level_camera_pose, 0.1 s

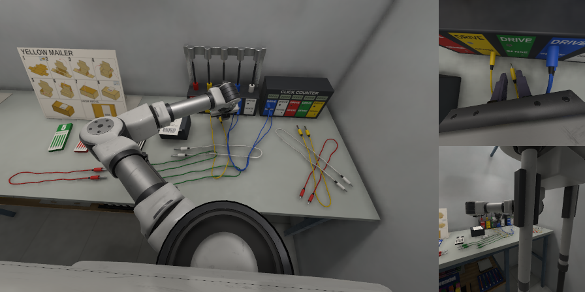R 7 536 564, -10 87 49, 97 -2 23, 20. Base. Head 4 54. Camera 582, 0 81 59, 100 0 0
R502634391490587549597498523020 B500500500 E500500

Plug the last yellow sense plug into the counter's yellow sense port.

R502639391 E499500
